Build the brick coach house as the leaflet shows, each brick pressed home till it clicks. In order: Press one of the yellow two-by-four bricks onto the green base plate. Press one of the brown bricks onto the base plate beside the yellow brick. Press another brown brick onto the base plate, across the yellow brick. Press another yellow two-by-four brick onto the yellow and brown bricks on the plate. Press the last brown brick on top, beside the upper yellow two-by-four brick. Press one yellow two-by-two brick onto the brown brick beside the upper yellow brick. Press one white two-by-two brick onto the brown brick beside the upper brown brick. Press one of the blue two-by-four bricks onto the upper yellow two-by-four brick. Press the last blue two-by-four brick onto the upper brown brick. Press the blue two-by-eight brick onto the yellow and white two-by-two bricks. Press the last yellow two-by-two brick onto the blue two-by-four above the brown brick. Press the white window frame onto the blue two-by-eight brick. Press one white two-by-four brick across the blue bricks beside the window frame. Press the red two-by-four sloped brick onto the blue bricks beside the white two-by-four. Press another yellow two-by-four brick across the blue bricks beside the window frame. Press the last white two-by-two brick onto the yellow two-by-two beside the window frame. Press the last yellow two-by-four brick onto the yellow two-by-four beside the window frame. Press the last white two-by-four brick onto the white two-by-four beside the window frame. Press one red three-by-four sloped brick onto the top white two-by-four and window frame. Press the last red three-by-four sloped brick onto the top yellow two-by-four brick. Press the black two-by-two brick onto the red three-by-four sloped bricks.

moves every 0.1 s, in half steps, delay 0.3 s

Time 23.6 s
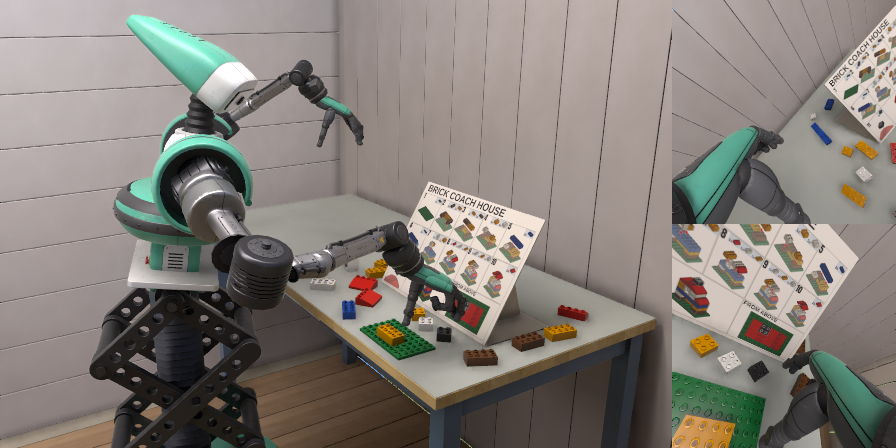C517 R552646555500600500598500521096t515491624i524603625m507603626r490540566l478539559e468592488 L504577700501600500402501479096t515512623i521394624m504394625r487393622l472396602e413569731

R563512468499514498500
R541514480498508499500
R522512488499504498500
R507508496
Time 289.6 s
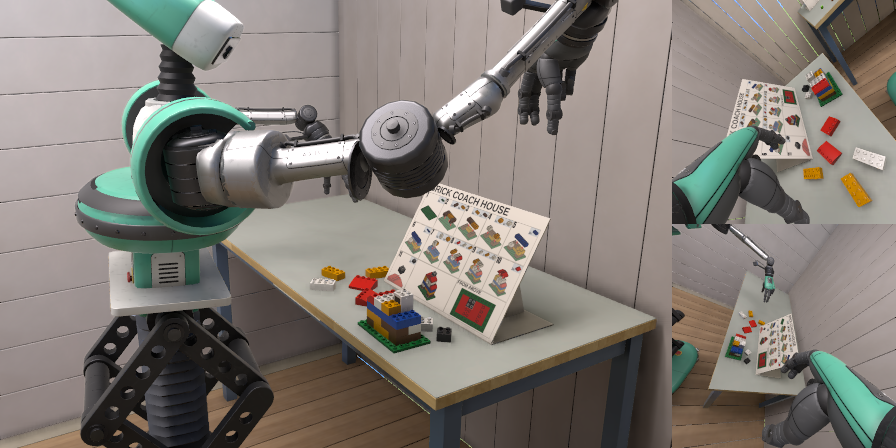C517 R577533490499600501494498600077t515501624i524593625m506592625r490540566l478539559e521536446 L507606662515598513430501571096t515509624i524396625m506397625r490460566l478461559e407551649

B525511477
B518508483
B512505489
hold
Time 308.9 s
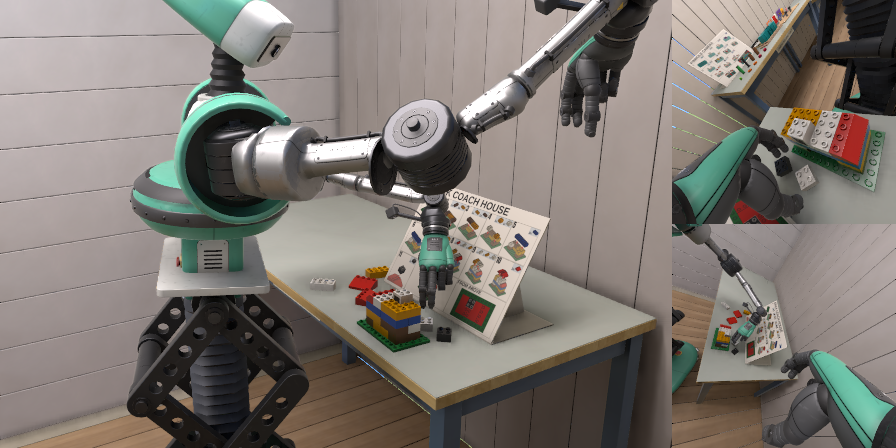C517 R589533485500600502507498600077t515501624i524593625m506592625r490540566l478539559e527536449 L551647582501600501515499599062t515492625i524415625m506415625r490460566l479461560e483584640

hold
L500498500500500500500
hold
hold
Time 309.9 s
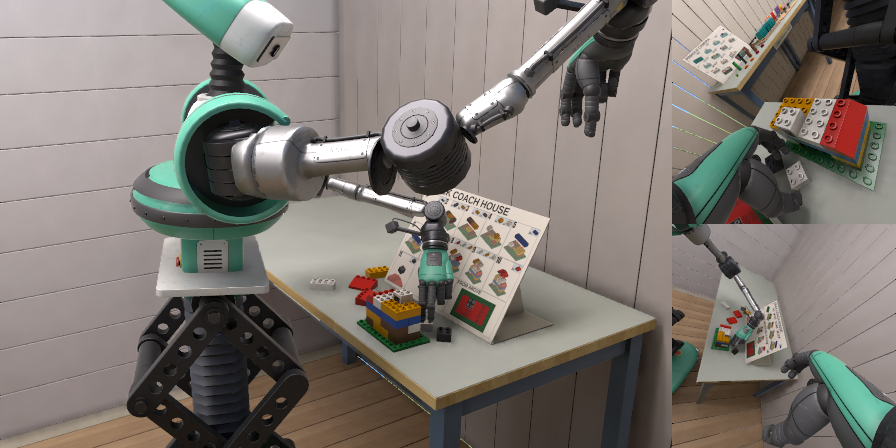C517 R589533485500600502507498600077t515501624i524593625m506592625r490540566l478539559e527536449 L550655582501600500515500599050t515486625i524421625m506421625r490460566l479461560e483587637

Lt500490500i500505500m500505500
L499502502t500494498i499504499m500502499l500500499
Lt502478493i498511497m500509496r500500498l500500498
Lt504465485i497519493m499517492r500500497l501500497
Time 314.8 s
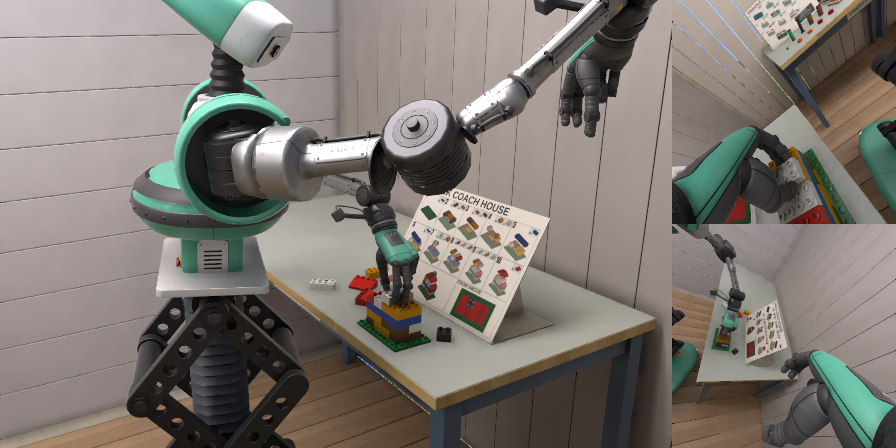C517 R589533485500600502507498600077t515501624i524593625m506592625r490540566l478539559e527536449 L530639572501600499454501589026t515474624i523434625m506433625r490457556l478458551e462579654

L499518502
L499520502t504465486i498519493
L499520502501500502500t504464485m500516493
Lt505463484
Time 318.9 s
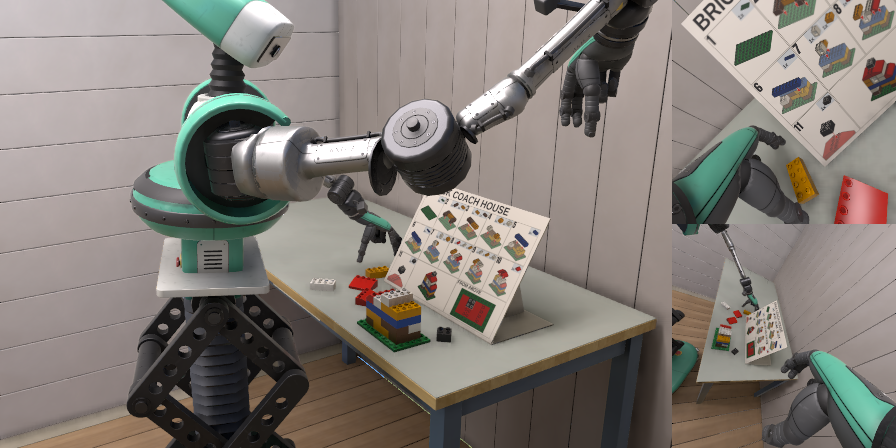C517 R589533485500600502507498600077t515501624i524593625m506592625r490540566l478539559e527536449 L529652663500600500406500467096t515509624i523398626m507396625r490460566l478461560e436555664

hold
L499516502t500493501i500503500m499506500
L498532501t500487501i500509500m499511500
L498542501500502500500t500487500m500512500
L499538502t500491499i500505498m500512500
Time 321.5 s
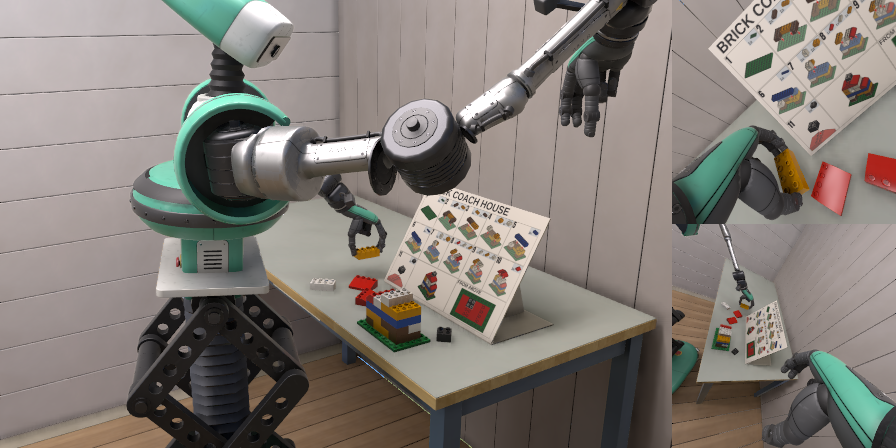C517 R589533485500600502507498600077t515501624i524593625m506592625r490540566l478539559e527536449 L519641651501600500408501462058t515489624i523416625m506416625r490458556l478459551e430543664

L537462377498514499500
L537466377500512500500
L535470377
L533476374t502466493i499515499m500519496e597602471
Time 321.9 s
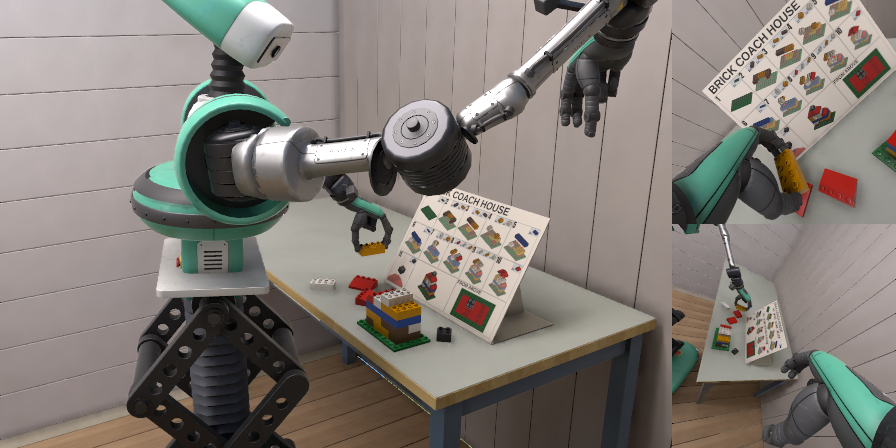C517 R589533485500600502507498600077t515501624i524593625m506592625r490540566l478539559e527536449 L522631628501600500406501467058t515488624i523416626m506416625r490457556l478458551e433549665

L532486374498496499500t501468493m500518496
L530496373500490500500t501469494i499514499
L525508376499486502500t501471494i500513499m500517497
L521514381500482500500m500516497
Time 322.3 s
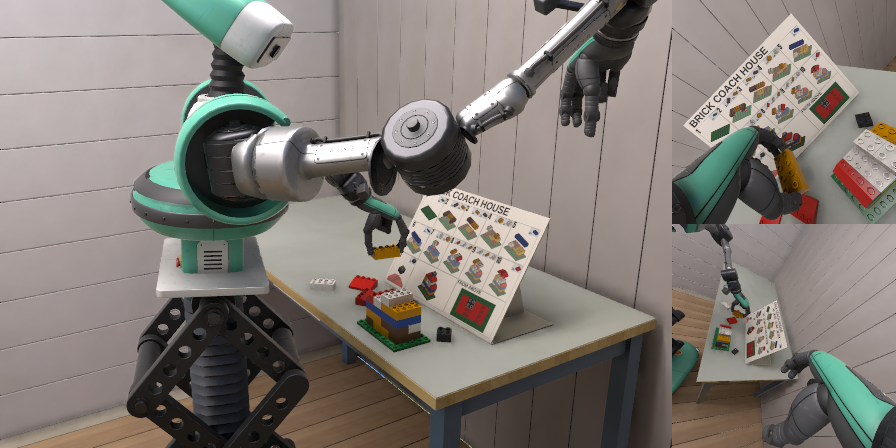C517 R589533485500600501507499600077t515501624i524593625m506592625r490540566l478539559e527536449 L529625604501600500404501472058t515488624i523416625m506416625r490457556l478458551e448568662

L517520397500482500500t501472495i499512499e584564409
L511522416500484500500
L508520442500488500500t501471495i499513499
L504518464m499517496
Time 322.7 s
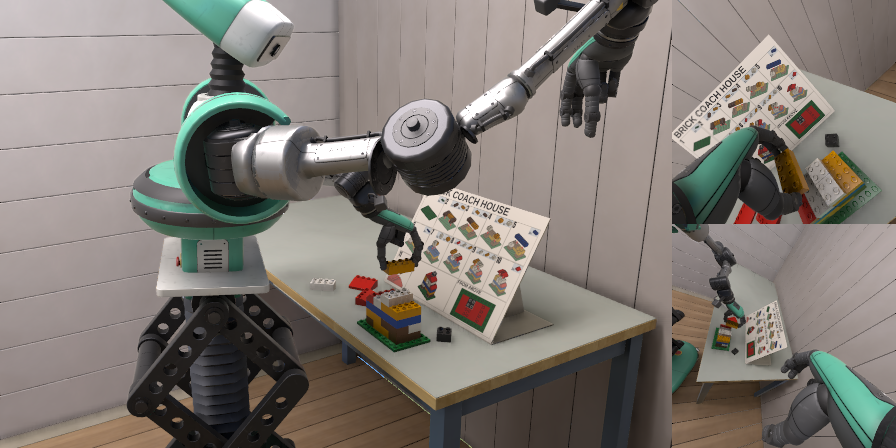C517 R589533485500600502507499600077t515501624i524593625m506592625r490540566l478539559e527536449 L534625579501600500407500463058t515488624i524416626m507416625r490457556l478458551e470587646

L502514484t502470494
Lt502468493i499514499m499518496
Lt502467493i499515499
Lt503466493m500519496
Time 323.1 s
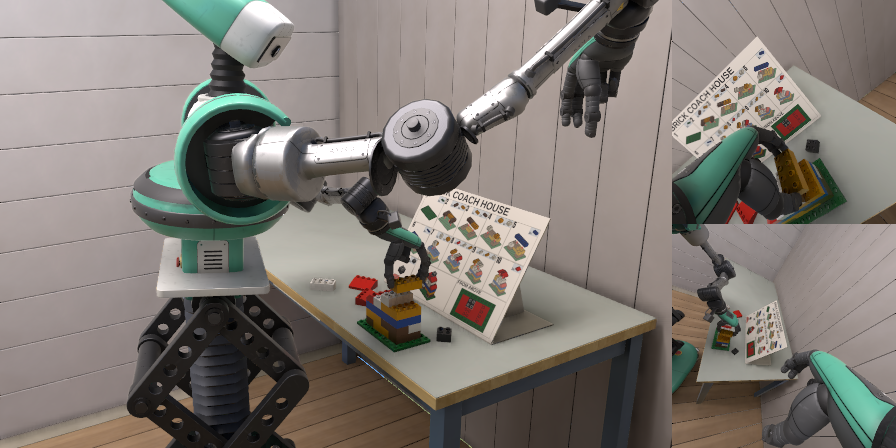C517 R589533485500600502507498600077t515501624i524593625m506592625r490540566l478539559e527536449 L536629566500600500411500455058t514489624i524416626m506416625r490457556l478458551e479595632

Lt503466492
L500500500500498500500
hold
hold
hold
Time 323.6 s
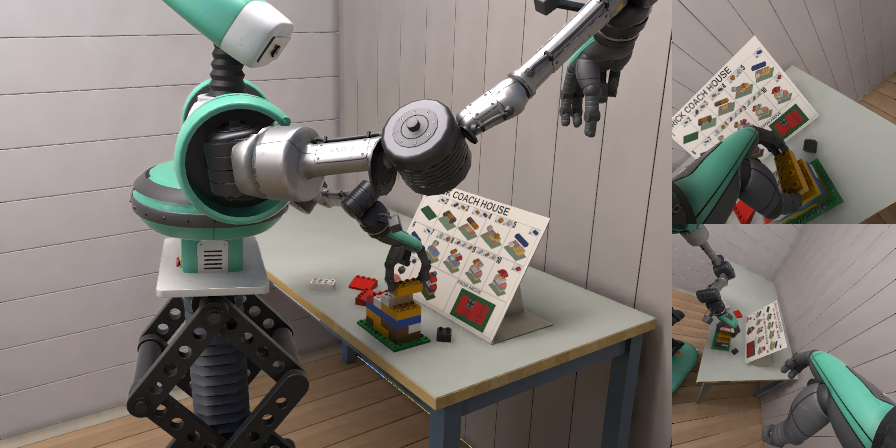C517 R589533485500600502507498600077t515501624i524593625m506592625r490540566l478539559e527536449 L536630565501600500411500455058t515489624i524416626m506416625r490457556l478458551e479595633

L499510502t502468493
L499520502498498499500
L499526504
L499524502t502469493i499514498m499518496
L499524504t502470494i499514499
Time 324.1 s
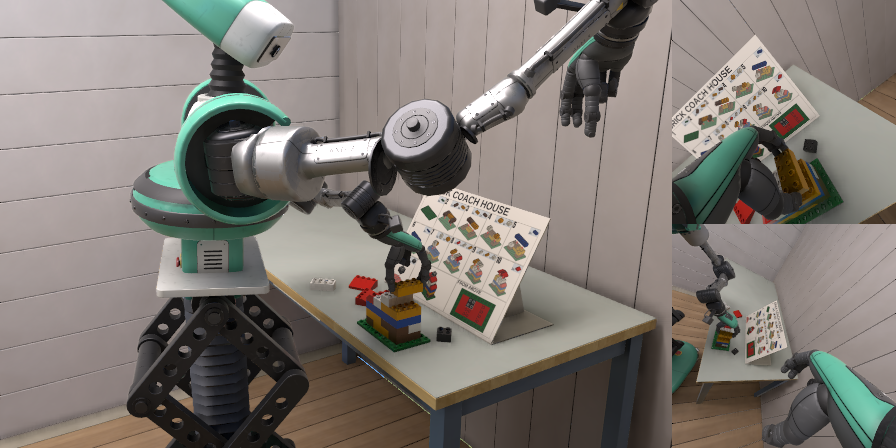C517 R589533485500600502507498600077t515501624i524593625m506592625r490540566l478539559e527536449 L536631565501600500411500455058t515488624i524416626m507416625r490457556l478458551e479595632

L497522503
L498516501m500517496
L500508500
L500506500
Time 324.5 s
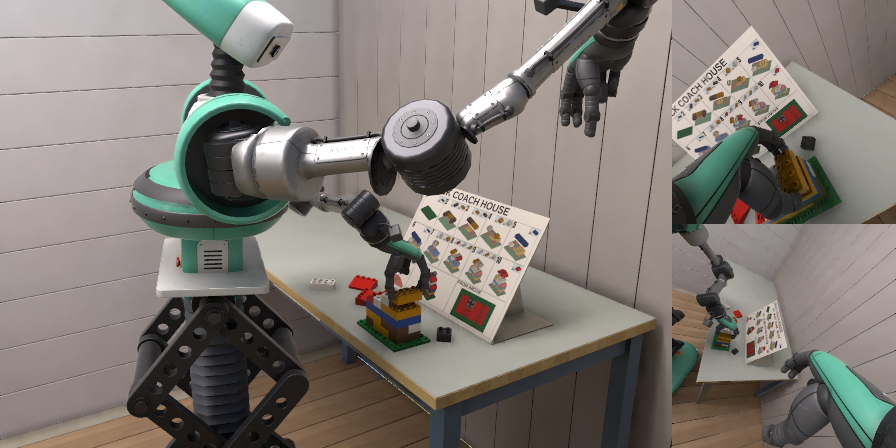C517 R589533485500600502507498600077t515501624i524593625m506592625r490540566l478539559e527536449 L536636566501600499411500454058t515488624i524416625m506416625r490457556l478458551e477596633

L500506500
hold
hold
L500502500500498500500
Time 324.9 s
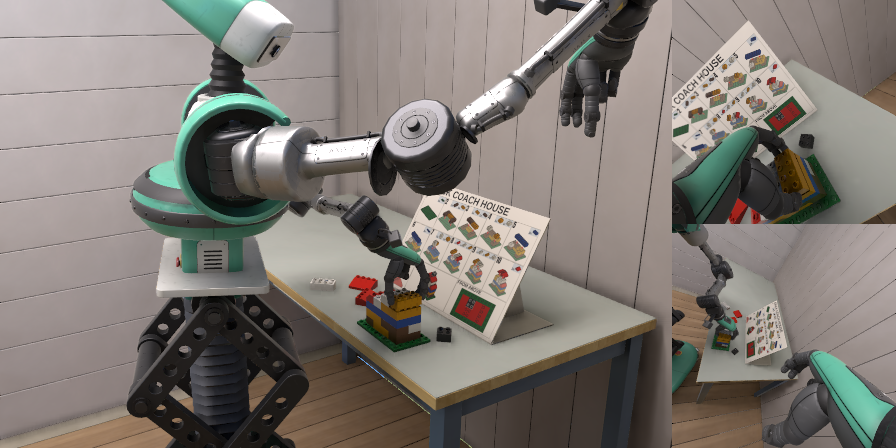C517 R589533485500600502507498600077t515501624i524593625m506592625r490540566l478539559e527536449 L536638566501600499411500454058t515488624i524416626m507416625r490457556l478458551e476597633

hold
hold
hold
L500506500
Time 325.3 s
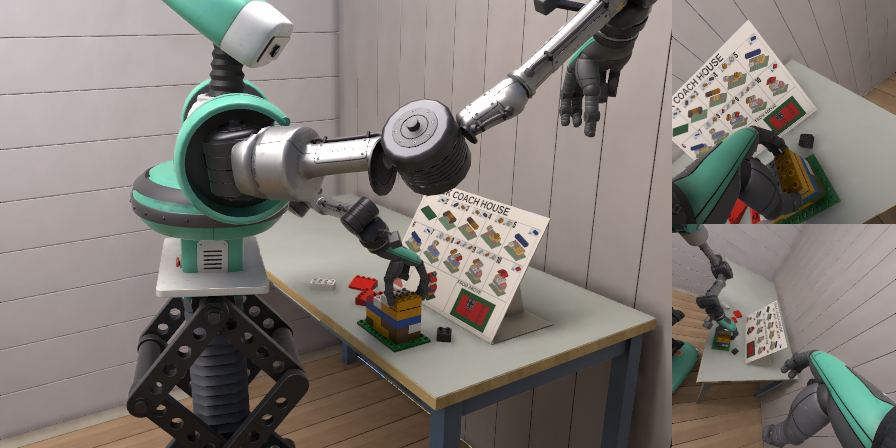C517 R589533485500600502507498600077t515501624i524593625m506592625r490540566l478539559e527536449 L536639566501600499412500453058t514488624i524416626m507416625r490457556l478458551e476597633

L500510500
L500514500
L499518502
L499522502t504469494m499517497e499498502
L498524501
Lt504468494
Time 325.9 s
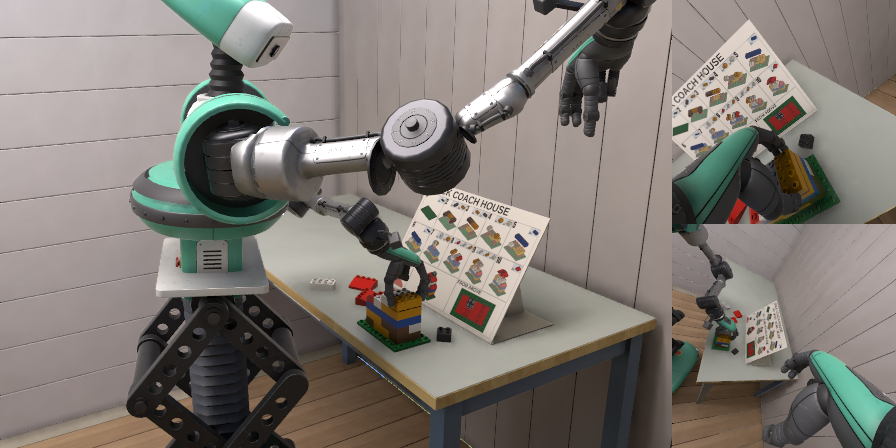C517 R589533485500600502507498600077t515501624i524593625m506592625r490540566l478539559e527536449 L536639566502600499412501453058t514489624i524416626m507416625r490457556l478458551e476597633

L498516501
hold
hold
L499508502t502483498i499507500m500509499
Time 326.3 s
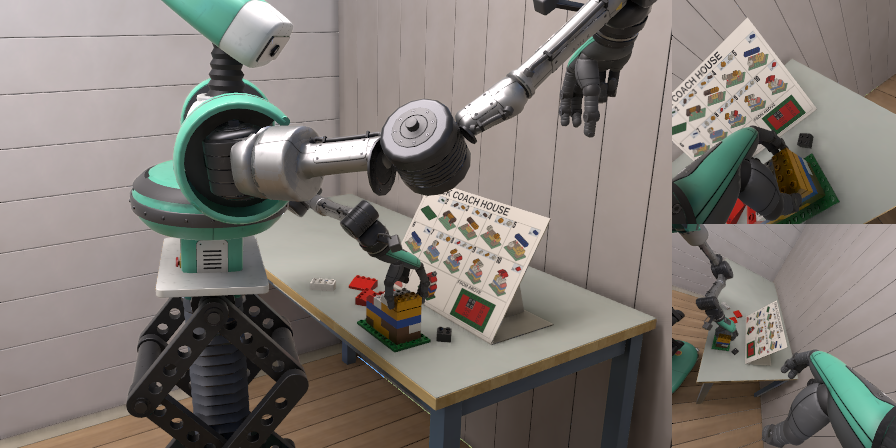C517 R589533485500600502507498600077t515501624i524593625m506592625r490540566l478539559e527536449 L536640566502600499412501453058t514489624i524416626m506416625r490457556l478458551e476597633

L499502502t499500500i500501500m500501500
L499500502t500501500i500499500m500499500
L498498499t500501500i500498500m500498500
L498486499500500500500t500501500i500498500m500498500
L501474498501500498500t500502500i500497500m500497500
L502458499t500509500i500492500m500492500r500502504l500501503
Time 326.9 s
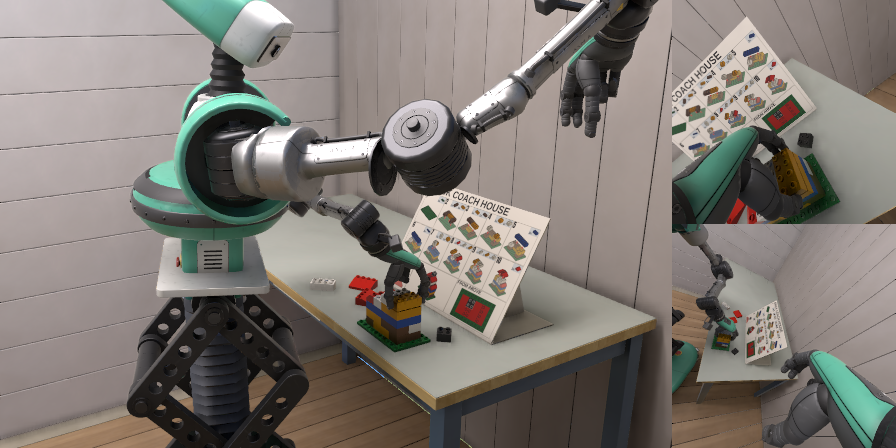C517 R589533485500600502507498600077t515501624i524593625m506592625r490540566l478539559e527536449 L536640566501600499412500453062t514491624i524415626m506415625r490457556l478458551e476597633

L501452498
L500458500t500505500i500496500m500496500r500502507l501502506
L500472500i500501500r500500504l500501503
L500486500m500501500r500500504l500500503
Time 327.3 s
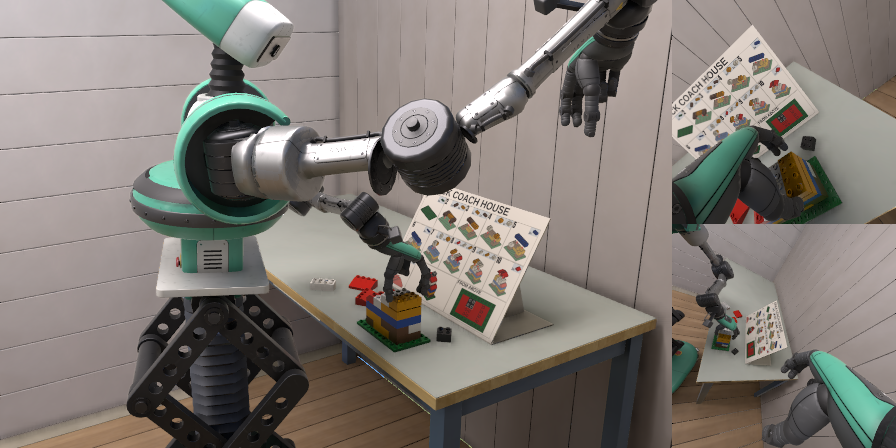C517 R589533485500600502507498600077t515501624i524593625m506592625r490540566l478539559e527536449 L536634566502600499412501453073t514496624i524409626m506409625r490458558l478459552e477596633

Lr500500502l500500502
Lr500500502
Lr500500502
Ll501500501
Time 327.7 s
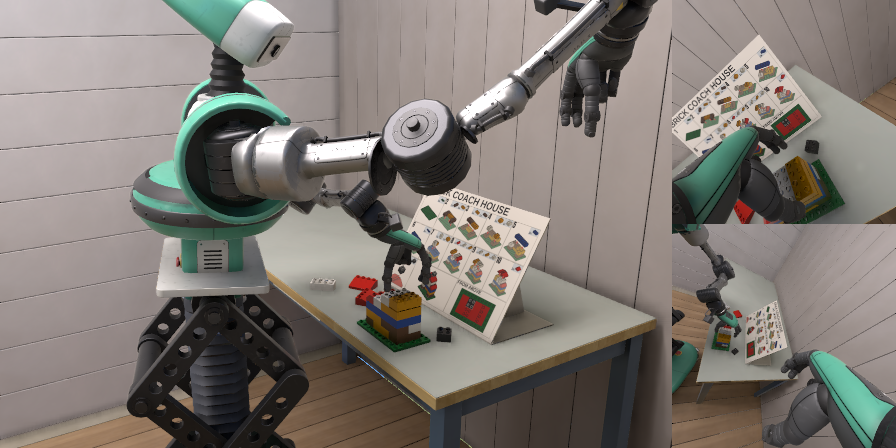C517 R589533485500600502507498600077t515501624i524593625m506592625r490540566l478539559e527536449 L536630566502600499412501453077t514499624i524408626m506407625r490459564l478460557e478595633

Lr500501501
Lr500501501
Ll500501501
hold
Lt501494500i500504499m500506500
L500502500500502500500t501488500i500509499m500511500
L499506502t500488500i500511500m500512500
L499510502500502500500t500488500i500513500m500512500
L499508502500502500500t500489500i500512500m500512500
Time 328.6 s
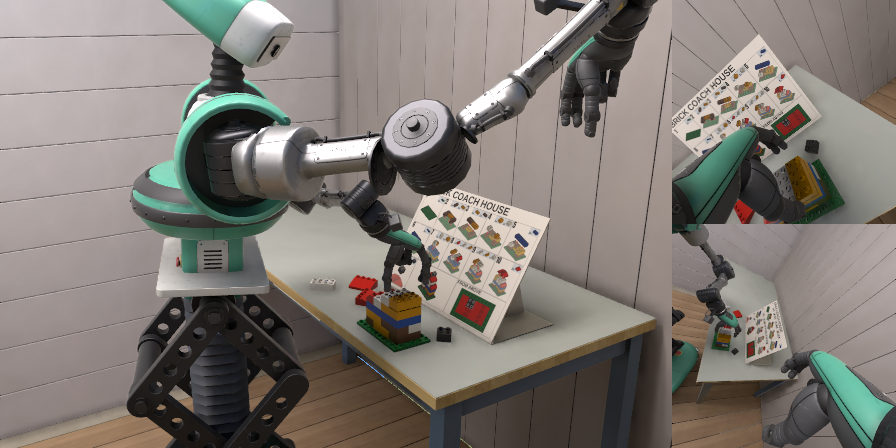C517 R589533485500600502507498600077t515501624i524593625m506592625r490540566l478539559e527536449 L536630566502600499412501453075t515498624i524409626m506408625r490460566l478461560e478595633

L500508500500504500500t500490500i500512500m500512500
Lt500491500i500512500m500512500
Lt500491500i500511500m500512500
Lt500490500i500505500m500505500
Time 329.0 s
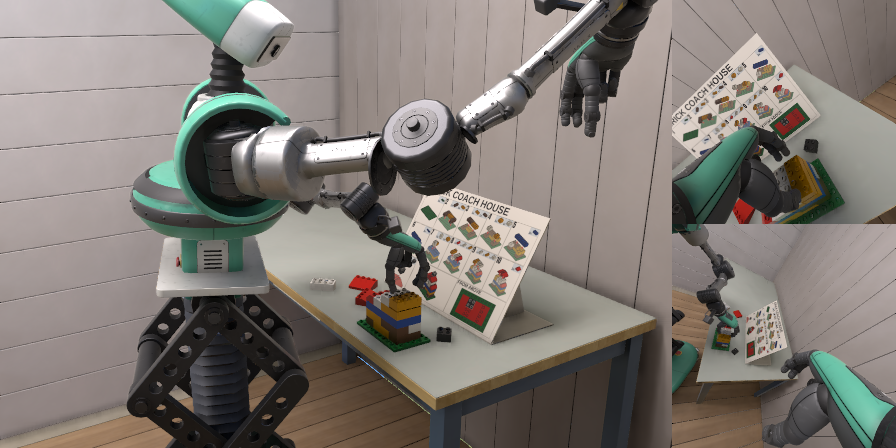C517 R589533485500600502507498600077t515501624i524593625m506592625r490540566l478539559e527536449 L536631566502600499411501454044t515483624i524424625m506424625r490460566l478461560e478595633

Lt500491500i500505500m500505500
Lt500497499i500503499m500503499
Lt501486495i499510497m499510496r500500498l501499498
Lt500499500i499500500m500501500r500499500l501500500
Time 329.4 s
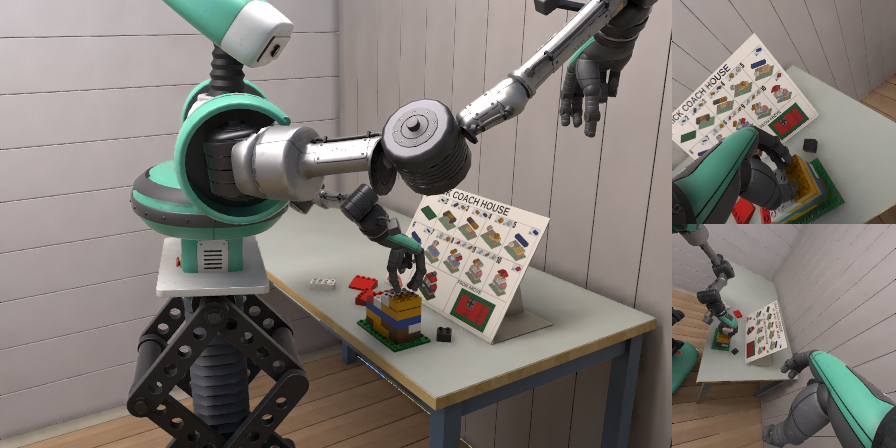C517 R589533485500600502507498600077t515501624i524593625m506592625r490540566l478539559e527536449 L536632566502600499410501456020t515472625i524437625m506438625r490460566l478461560e477595633

Lt501490497i499503499m500503499r500500499l500500499
Lt502484494i499506498m500505498r500500497l500500498
L500506500t500504501i501498501m500499501r500500501l500500501
L498510499t500500501i500500501m500501500r500500499l501500500
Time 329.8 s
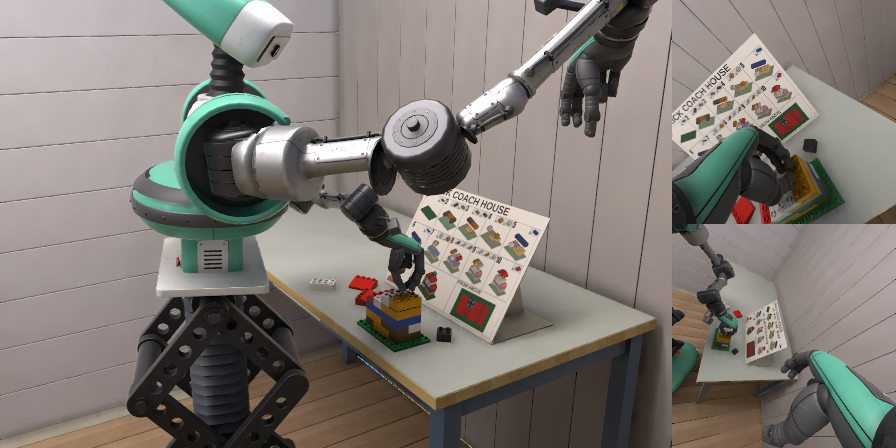C517 R589533485500600502507498600077t515501624i524593625m506592625r490540566l478539559e527536449 L536632566502600499410501456002t516461622i523444624m506444623r490460565l479461558e477595633

L498512501t499511504i501496502m500495503r500500502l500500502
L498512501
L500512500e504498501
L500512500
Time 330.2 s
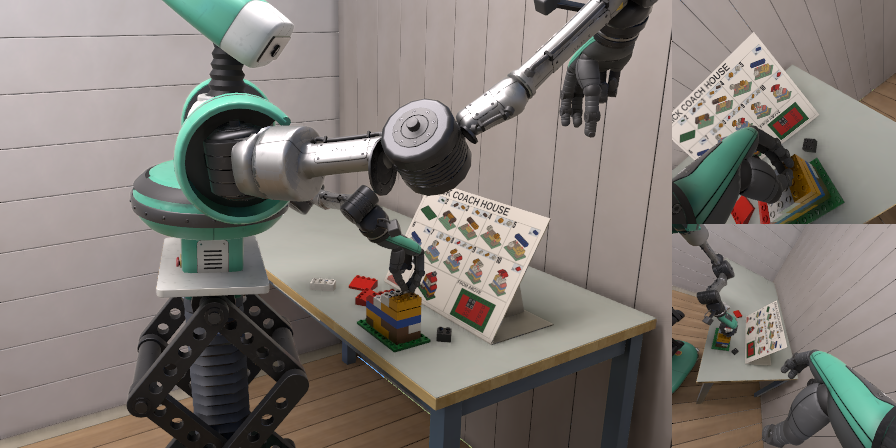C517 R589533485500600502507498600077t515501624i524593625m506592625r490540566l478539559e527536449 L536633566502600499410501456002t516460622i523442625m506444624r490460565l479461559e477596633

L500514500
L498518499m501497501
L496520499
L496522499
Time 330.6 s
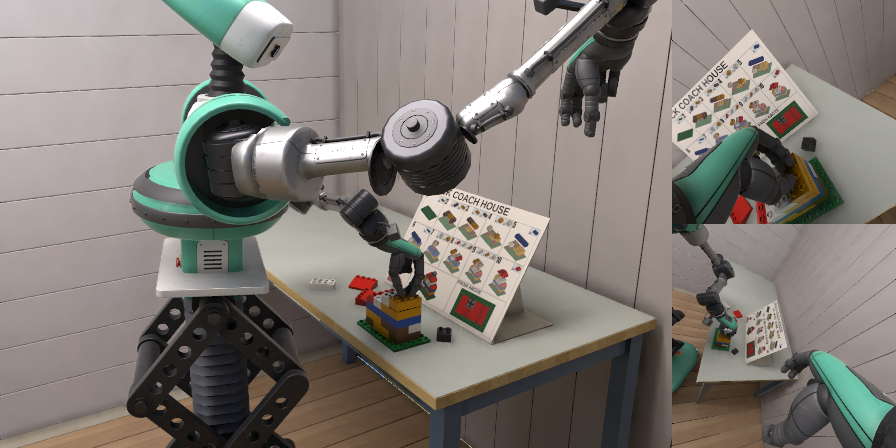C517 R589533485500600502507498600077t515501624i524593625m506592625r490540566l478539559e527536449 L536635566502600499410502455009t515466624i524441626m506443624r490460566l479461559e477595634

L498526499m500495503
L498528499i500501500
L496532499501500504500m501493505
L496536499t500499500m501492505
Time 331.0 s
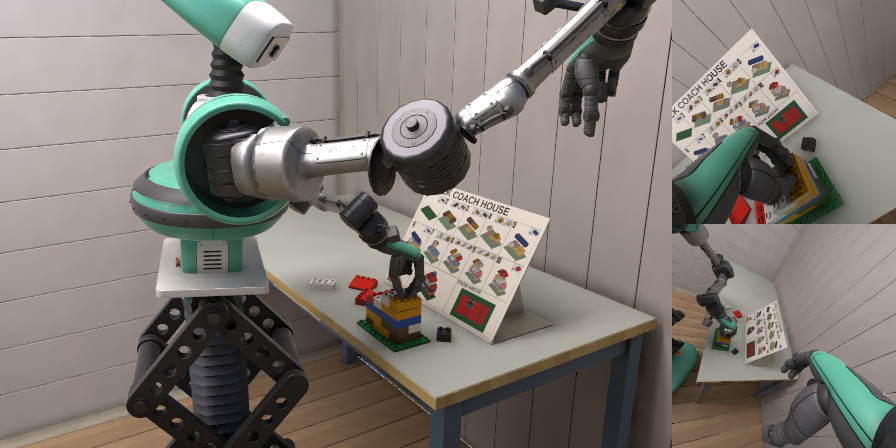C517 R589533485500600502507498600077t515501624i524593625m506592625r490540566l478539559e527536449 L536636567503600499410502455009t515466624i524440626m506444623r490460566l479461559e477596634

L496542501m501492506
L504502501500500500500t500498500m501491506
Lm501490507
Li500500499m501490506
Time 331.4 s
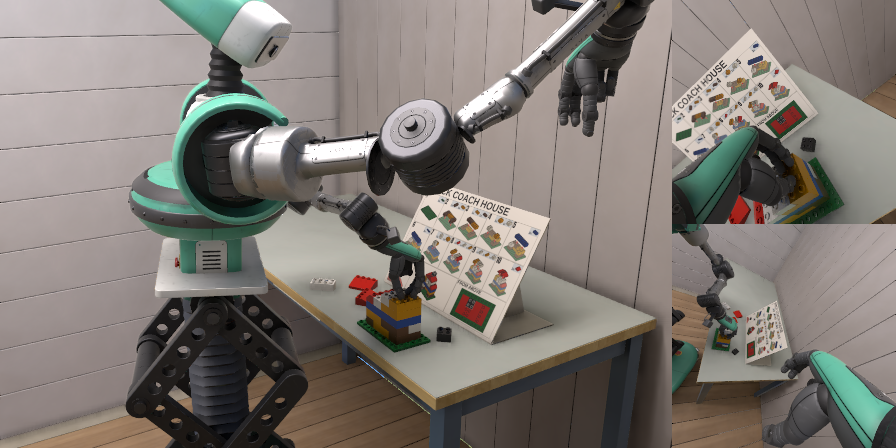C517 R588533485500600502507498600077t515501624i524593625m506592625r490540566l478539559e527536449 L537636566503600500411503455009t515467624i524441626m506444622r490460566l479461559e477596633

Lm500496502
Li500499500
Lt499500500
Lt500501500m500496501
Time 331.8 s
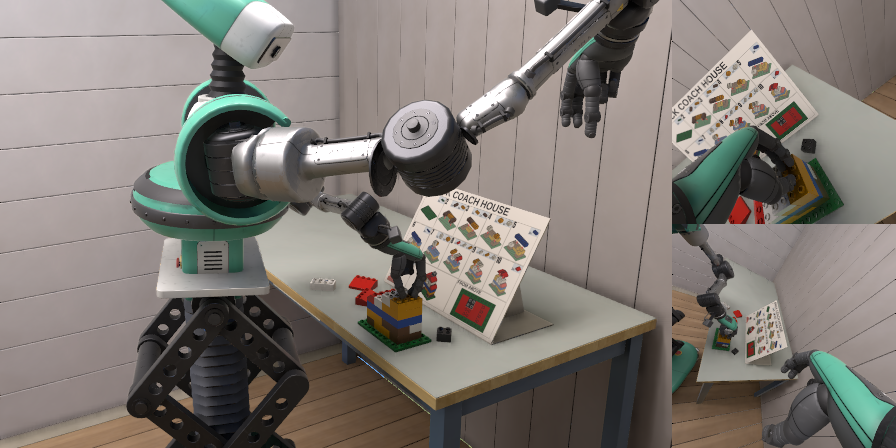C517 R589533485500600502507498600077t515501624i524593625m506592625r490540566l478539559e527536449 L538636566503600500411503455010t515465624i524441625m507440626r490460566l479461559e477596633

L500506500m500497501e486516492
Lm500497501e467538478
Lm500497501e450554465
Le444556457
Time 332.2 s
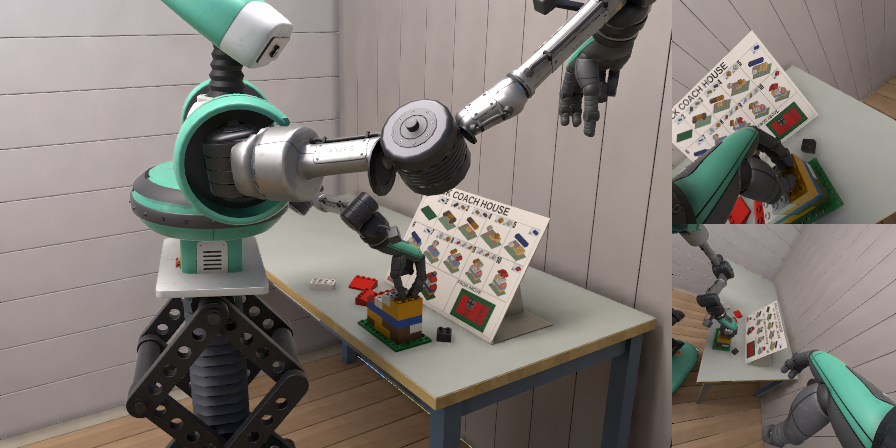C517 R589533485500600502507498600077t515501624i524593625m506592625r490540566l478539559e527536449 L537636566504600500411503455011t515465624i524440625m507439627r490460566l479461559e477596633

R500500500 L498506499m500498500e441554450
Le441552446
Lm500499500e440548439
Li500501500m500500501e440544433
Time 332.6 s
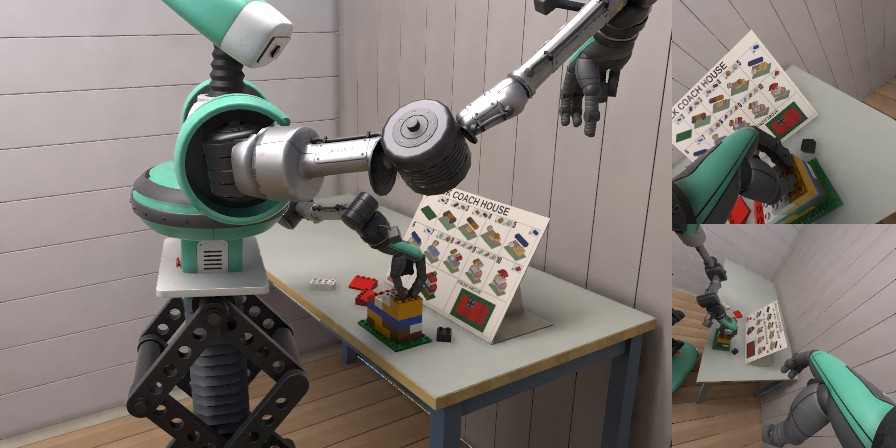C517 R589533485500600502507498600077t515501624i524593625m506592625r490540566l478539559e527536449 L537636566503600500411503455011t515466624i524440625m506439626r490460566l479461559e469605628

Le441538429
Lm500500501e457526446
L498506499
L498506499499502502500m500501500
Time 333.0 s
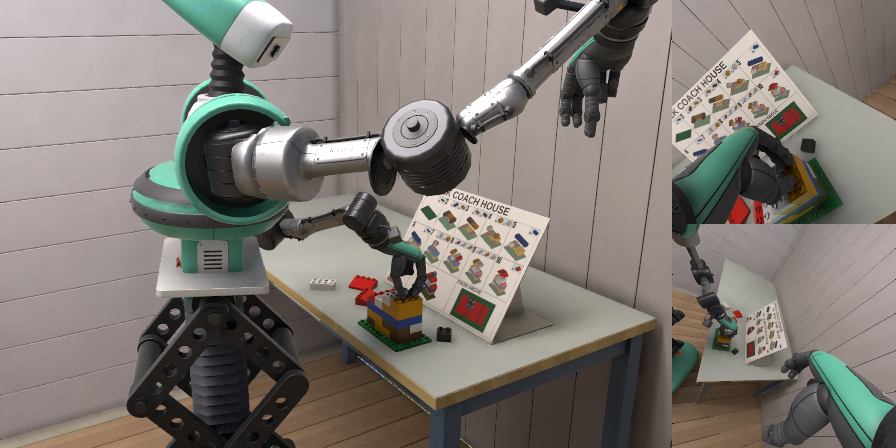C517 R589533485500600502507498600077t515501624i524593625m506592625r490540566l478539559e527536449 L537636566503600500411503455011t515466624i524440625m506439626r490460566l479461559e458614616

hold
L498506499499500502500
hold
L498500499t500506500i499494500m500495500
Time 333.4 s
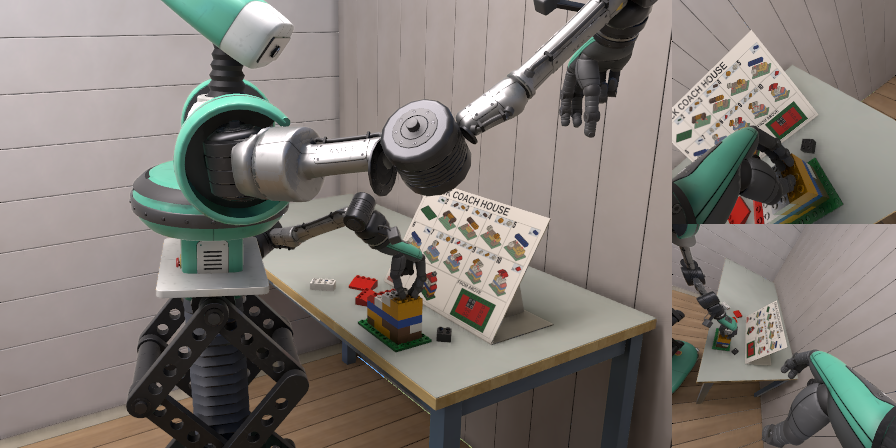C517 R589533485500600502507498600077t515501624i524593625m506592625r490540566l478539559e527536449 L537636567503600500411503455011t515466624i524441625m506439626r490460566l479461559e453617609

L498490499t500514500i500486500m500488500
L497474510500502500500t500520500i500480499m500480499
L496462530500506500500t500520500i500480500m500479499
L490458557500512500500t500517500i500483500m500483500
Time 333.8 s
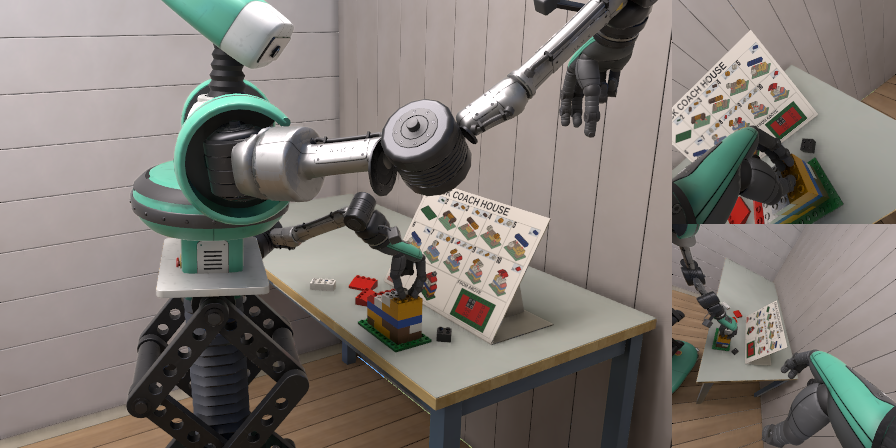C517 R589533485500600502507498600077t515501624i524593625m506592625r490540566l478539559e527536449 L537636566503600500411503455013t515467624i524440625m506439626r490460566l479461559e453617609

L484462585499516502500t500516500i500485500m500486500
L478470606499522502500i500489500m500490500
L473482619499528502500t500507500i500494500
L466498621500532500500
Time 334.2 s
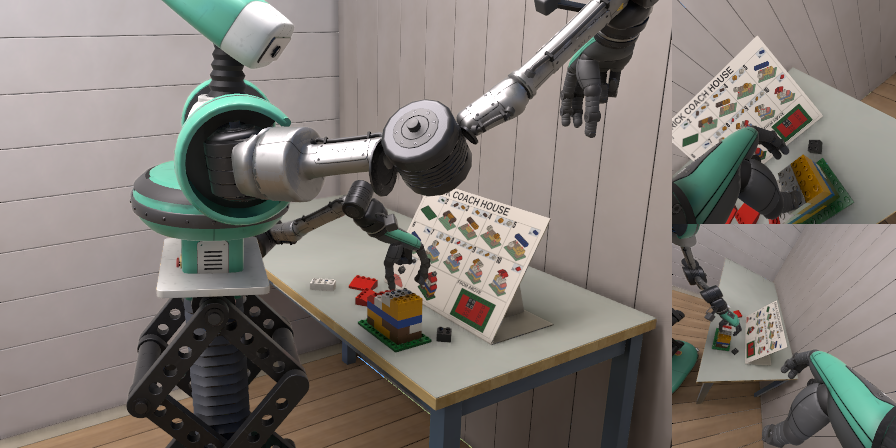C517 R589533485500600502507498600077t515501624i524593625m506592625r490540566l478539559e527536449 L536630572503600500409502459059t515489624i524416625m506416625r490460566l479461559e452616613

L460514620500536500500
L455530614499538502500
L451540609499540502500
L446546603500538500500
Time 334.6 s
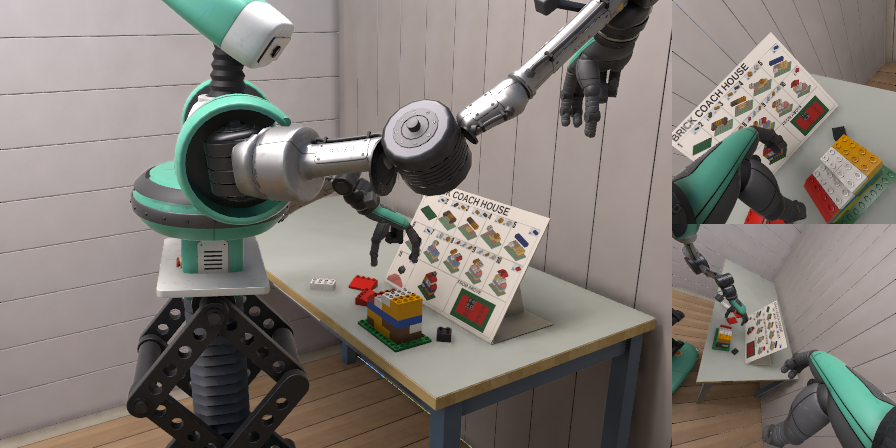C517 R589533485500600502507498600077t515501624i524593625m506592625r490540566l478539559e527536449 L531626594502600499403502476080t515501625i524406625m506406625r490460566l479461559e439608632

L439548597500534500500
L428550592500526500500
L416548584500520500500e415448478
L408546576500514500500e415484447
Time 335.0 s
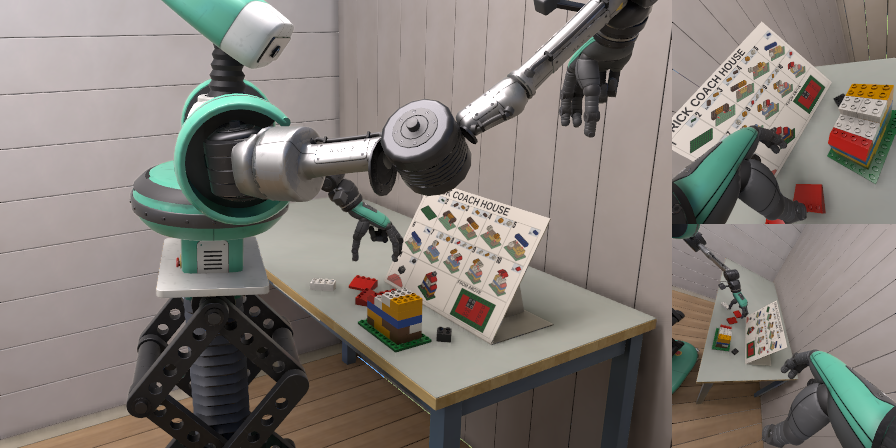C517 R589533485500600502507498600077t515501624i524593625m506592625r490540566l478539559e527536449 L522633617501600499400501503080t515501625i524406625m506406625r490460566l479461559e417588647

L409542566501508502500e422514424
L416540553501504502500e437532414
L430534541e458536422
L451530528502504501500e475528443
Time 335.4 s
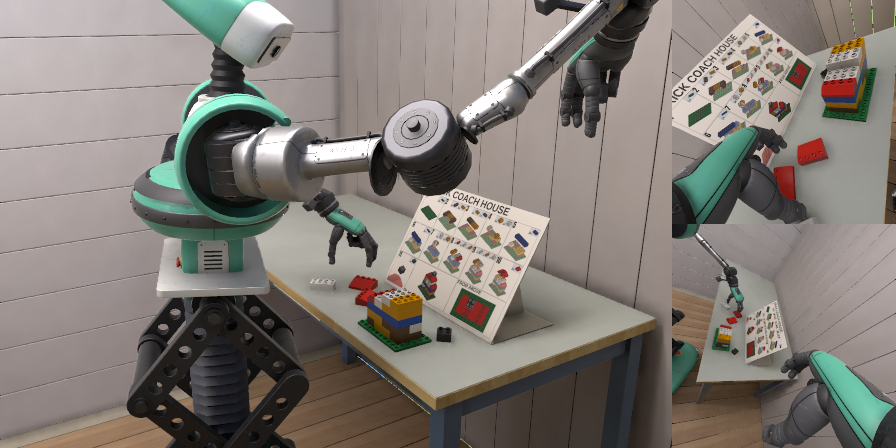C517 R589533485500600502507498600077t515501624i524593625m506592625r490540566l478539559e527536449 L506643634501600499402501518080t515501625i524406625m506406625r490460566l479461559e400577644

L472524517e490516470
L489514509
hold
L498502499
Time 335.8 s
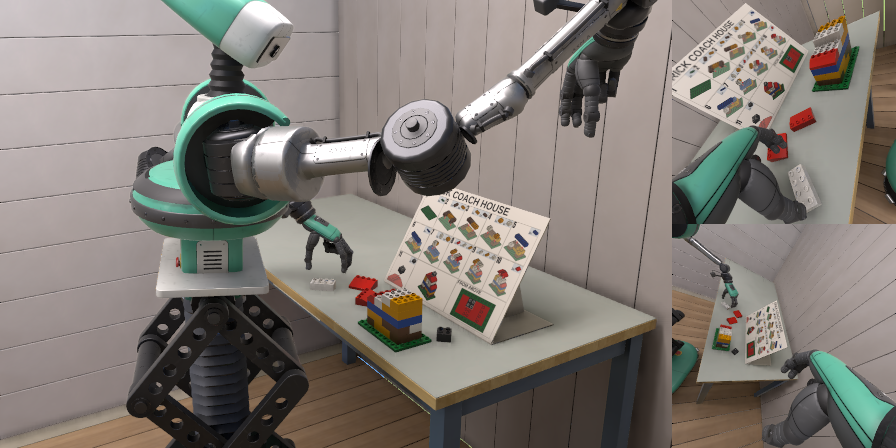C517 R589533485500600502507498600077t515501624i524593625m506592625r490540566l478539559e527536449 L492650643500600500402500520080t515501625i524406625m506406625r490460566l479461559e390583628

hold
hold
hold
L499516502
